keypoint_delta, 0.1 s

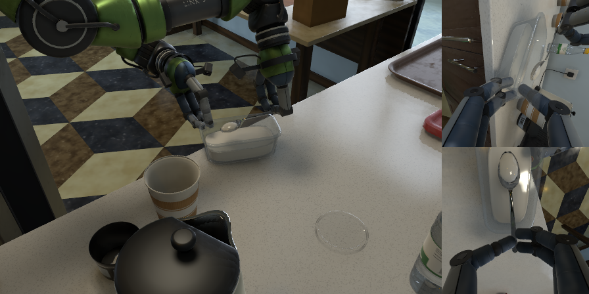R 96 448 671, 3 99 11, -33 -10 94, 0, tips 0 -8 129, 12 8 131, -12 8 130. L -44 475 680, 47 55 -70, 31 -84 -45, 4, tips 0 13 145, 12 -11 146, -12 -4 145. Camera 534, -2 63 78, 100 2 0

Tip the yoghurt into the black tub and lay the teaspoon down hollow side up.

R481496494537494511537495511t500504497i500497498m500497499 L501501500498504502501497498t500494499i500503499m500500500
